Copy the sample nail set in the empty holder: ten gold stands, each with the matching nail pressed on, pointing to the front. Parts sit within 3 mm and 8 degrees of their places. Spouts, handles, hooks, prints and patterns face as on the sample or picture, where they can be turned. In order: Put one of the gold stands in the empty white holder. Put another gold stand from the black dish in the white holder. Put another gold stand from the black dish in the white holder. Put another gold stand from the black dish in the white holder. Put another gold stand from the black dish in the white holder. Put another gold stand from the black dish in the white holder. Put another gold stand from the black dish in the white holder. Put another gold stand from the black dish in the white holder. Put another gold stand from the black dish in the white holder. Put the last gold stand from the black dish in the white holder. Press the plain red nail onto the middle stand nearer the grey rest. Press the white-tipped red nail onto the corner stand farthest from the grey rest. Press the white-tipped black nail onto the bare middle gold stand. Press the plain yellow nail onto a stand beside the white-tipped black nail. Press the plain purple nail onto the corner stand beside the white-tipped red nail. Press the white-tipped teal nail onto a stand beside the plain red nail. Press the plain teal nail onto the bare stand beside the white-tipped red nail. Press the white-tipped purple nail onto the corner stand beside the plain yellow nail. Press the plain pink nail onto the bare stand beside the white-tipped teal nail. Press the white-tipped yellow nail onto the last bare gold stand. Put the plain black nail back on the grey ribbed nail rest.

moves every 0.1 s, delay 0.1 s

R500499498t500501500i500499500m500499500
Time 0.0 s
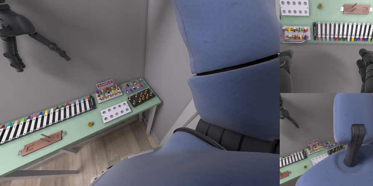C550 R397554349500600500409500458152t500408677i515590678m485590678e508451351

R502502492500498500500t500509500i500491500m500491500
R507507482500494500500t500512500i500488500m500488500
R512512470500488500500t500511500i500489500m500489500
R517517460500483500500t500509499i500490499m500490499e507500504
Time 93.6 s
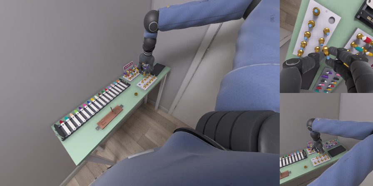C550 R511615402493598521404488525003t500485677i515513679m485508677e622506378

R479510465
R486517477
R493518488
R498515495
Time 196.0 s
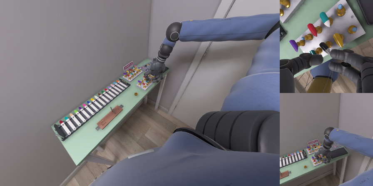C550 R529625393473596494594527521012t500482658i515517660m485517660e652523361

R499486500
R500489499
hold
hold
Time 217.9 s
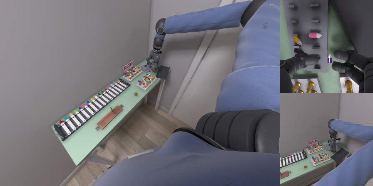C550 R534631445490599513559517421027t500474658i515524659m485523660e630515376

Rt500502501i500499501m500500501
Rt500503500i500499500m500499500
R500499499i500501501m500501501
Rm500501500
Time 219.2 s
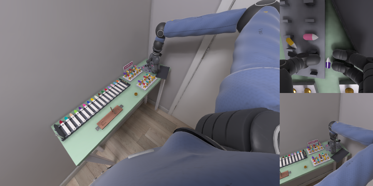C550 R534637444490599513559517421024t500476658i515522660m485523660e631521377

hold
R499499499i500501500
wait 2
R498499500501500500500
R498500501
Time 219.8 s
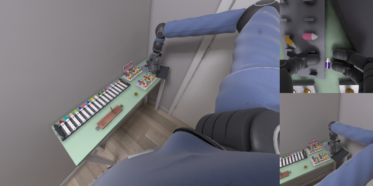C550 R534637445490599514559517421024t500476658i515523660m485523660e630521377

R498500502
R497499502i500501501m500501501
R497499501
R498499501
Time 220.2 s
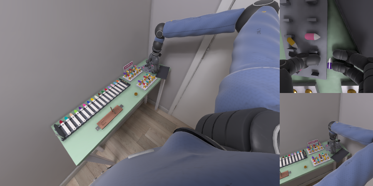C550 R533637446490599514559517421024t500476658i515523660m485523660e629520378

R499498500
R500498500
R499497500
R499495500
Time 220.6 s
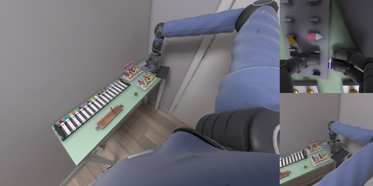C550 R533636446490599514559517421025t500476658i515523660m485523660e629520378

R498495501
R498496501
R497497501i500499500
R497498502
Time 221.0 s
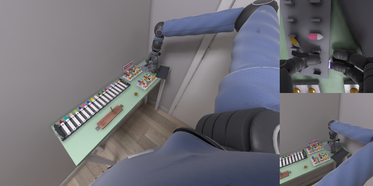C550 R532635447490598514559517421025t500476658i515524660m485524661e628520378

R498498502t500500501m500499500
R498498501
R498498501m500499499
R498498501
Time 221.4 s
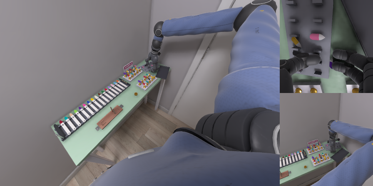C550 R531635448490599514559517421025t500476659i515523660m485524661e627520379

R497498501m500499499
R498498501
R499499500
hold
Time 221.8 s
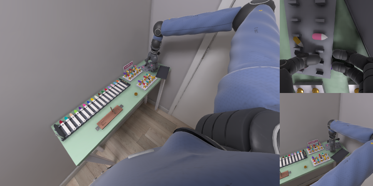C550 R531635449490599514559517421025t500476659i515523660m485523660e627520379

R500495498
R501491497
R502485494
R504482492
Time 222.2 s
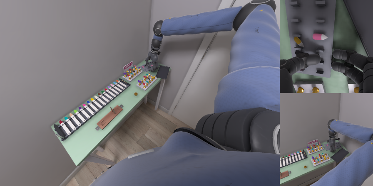C550 R531633448490598514559517421025t500476659i515523660m485523660e628519378

R503488494
hold
R499498499
hold
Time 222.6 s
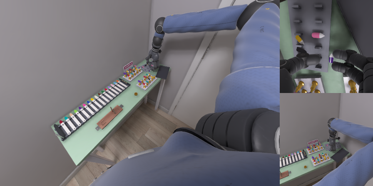C550 R532629447490598514559517421025t500476659i515523660m485523660e629518377

hold
R500498499
hold
R500498500
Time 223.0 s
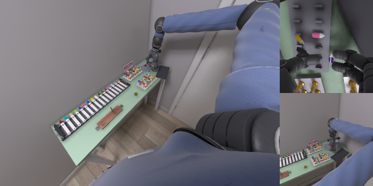C550 R532629447490598514559517421025t500476659i515523660m485523660e629518377

hold
hold
hold
R494494496499499500500t500491500i500509500m500508501
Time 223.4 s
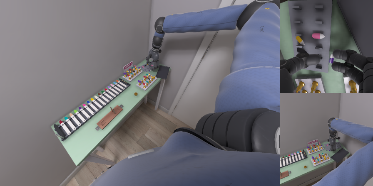C550 R532629447490598514559517421025t500476659i515523660m485523660e629518377

R488492492498499499500t500489500i500511500m500511501e489493505
R484500490497499498500
R482509490496499498500m500505500
R489515493496499498500
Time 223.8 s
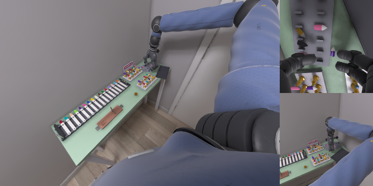C550 R526630444492599509560513421045t500465659i515533660m485533661e623516381

R496513497
R500507498499499499500
hold
R499497499500500500500
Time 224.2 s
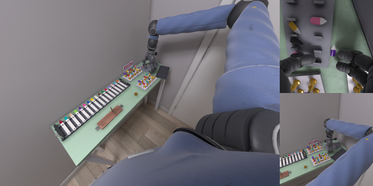C550 R525634443493600507561510422046t500465659i515534660m485533660e620517382

hold
hold
hold
R499502499
R499505499
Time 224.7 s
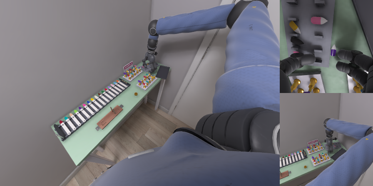C550 R525634443493600507561510422046t500465659i515534660m485533660e620518382

R499504499
R499502498
hold
R500499499
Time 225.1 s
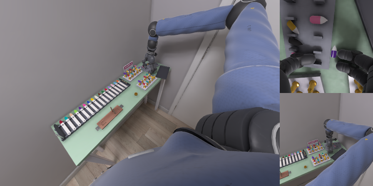C550 R525636443493600507561510422046t500465659i515534660m485533660e620518383

R500499499
hold
hold
hold
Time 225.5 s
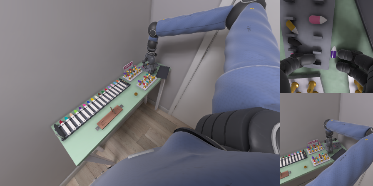C550 R525637443493600507561510422046t500465659i515533660m485533660e620519383

hold
hold
R499499499
R499500499
R500498499
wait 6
R498499499500501500500
hold
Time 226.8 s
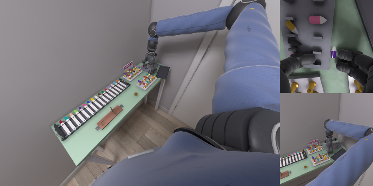C550 R525637443493600507561510421046t500465659i515534660m485533660e620519383

R498499499
hold
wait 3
R499499500
R498499501
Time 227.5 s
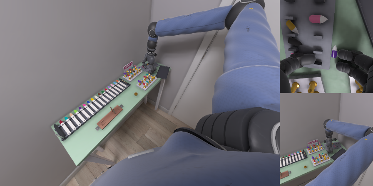C550 R525637443493600507561510421046t500465659i515533660m485533660e619519383

R497499501
R498498501
hold
R499497500
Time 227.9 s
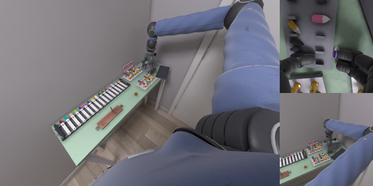C550 R524637444493600507561509421046t500465659i515534660m485533660e618519384

R499496500
R498495500
R498495500
hold
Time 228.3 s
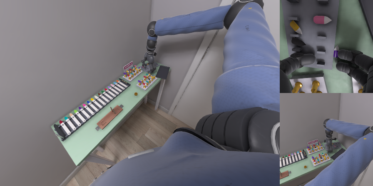C550 R523636445493600507561510421046t500465659i515534660m485533660e618518384

R499497499
hold
hold
hold
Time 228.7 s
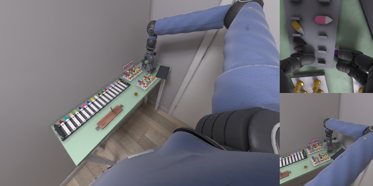C550 R523635445493600507561510421046t500465659i515534660m485533660e618518384

R499498500
R498497501
R497497501
R497497502
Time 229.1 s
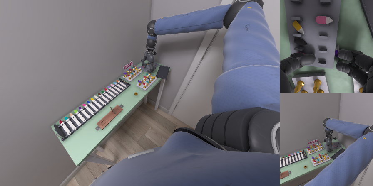C550 R523635446493600507561510421046t500465659i515534660m485533660e617518384

R498498502
R498498501
R497498501
R497498501
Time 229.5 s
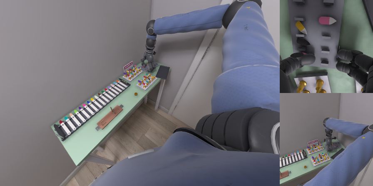C550 R522635447493600507561510421046t500465659i515534660m485533660e616518385

hold
R498498500
R499499500
hold
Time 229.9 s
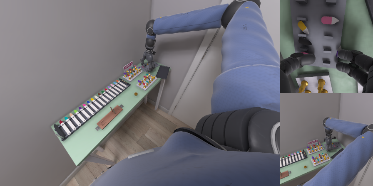C550 R521635448493600507561510421046t500465659i515534660m485533660e615518385

R500496498
R500491497
R503486494
R506484491
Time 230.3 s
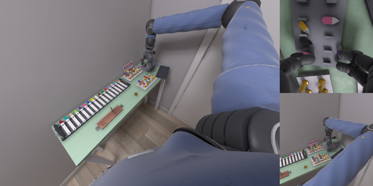C550 R522632447493600507561510421046t500465659i515534660m485533660e617517384

R505489493
R501495497
hold
hold
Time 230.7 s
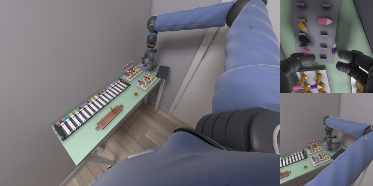C550 R523629445493600507561510421046t500465659i515534660m485533660e618516383

R500489498t500498503i500505506m500505506
R502479497t500493511i500508515m500509515
R508474491496500497500t500485517i500515517m500516517e496486498
R514475484491500493500i500511511m500512511e487481501
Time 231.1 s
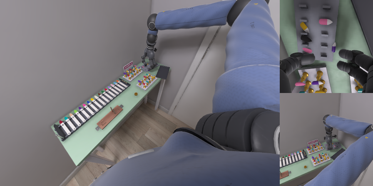C550 R525623444495600505561507421064t500457669i515544674m485544674e618512382

R517483480486500488500i500507504e468473507
R518494480482500485500t500497502i500502501e447468513
R513502486483500486500e444473513
R506507492488500490500t500499499e451484512
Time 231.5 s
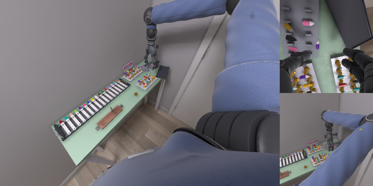C550 R532619436511598485560481422079t500449677i515550678m485550678e602500385

R503505496494500494500e469493508
hold
hold
hold
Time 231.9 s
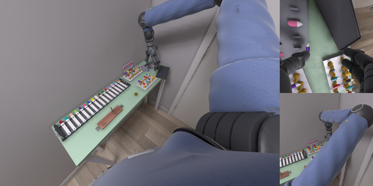C550 R534621435517596477558471424080t500448676i515550678m485550678e595498386

hold
hold
R499499499
R499500499
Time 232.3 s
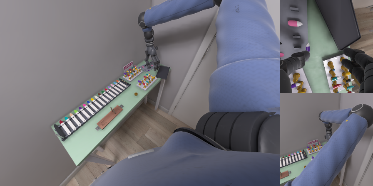C550 R534621435518596477558471424080t500448676i515550678m485550678e595498386

hold
hold
hold
R499503498
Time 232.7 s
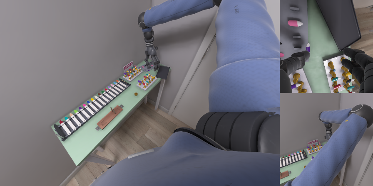C550 R534622435518596477558471424080t500448676i515550678m485550678e595498387

R500507498
R500509499
R500508499
R500505499
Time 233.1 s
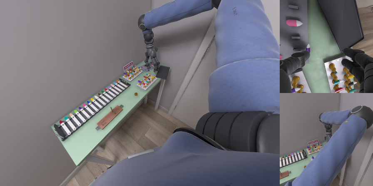C550 R534626435518596477558471424080t500448676i515550678m485550678e595500387

R500502498
R500500498
hold
hold
hold
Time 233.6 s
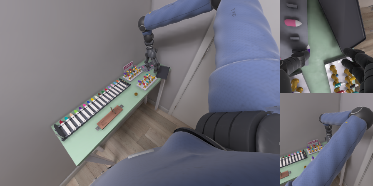C550 R534627435518596477558471424080t500448676i515550678m485550678e595501388

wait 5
R500499498
hold
R500500499
hold
R499500499
hold
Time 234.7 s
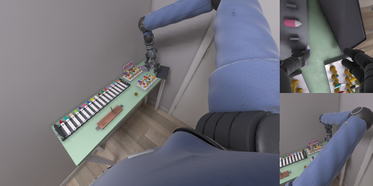C550 R534628435518596477558471424080t500448676i515550678m485550678e595501388

hold
hold
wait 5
R501498497499500499500
R502498496
